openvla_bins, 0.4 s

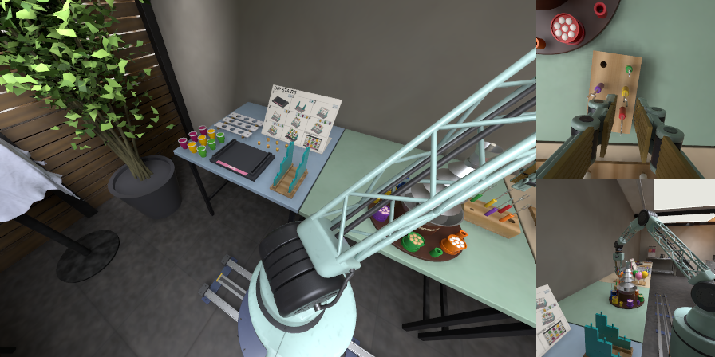R 908 11 649, 0 68 73, 60 -58 55, 25. Base. Camera 1443, 0 -68 -73

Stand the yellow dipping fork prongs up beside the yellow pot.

128 145 144 128 128 128 37 128 128 128
